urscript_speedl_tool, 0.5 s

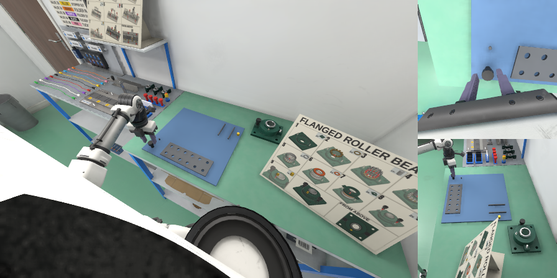R -294 535 440, 0 100 0, 99 0 -15, 40. Base. Head 26 50. Camera 1443, 0 77 64, 100 0 0

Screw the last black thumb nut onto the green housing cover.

speedl(in_tool([-0.001, 0.000, 0.021, -0.01, 0.00, 0.00]), a=5)
rq_move(163)
set_base([0.000, 0.000, 0.000])
set_head([0.00, 0.00])
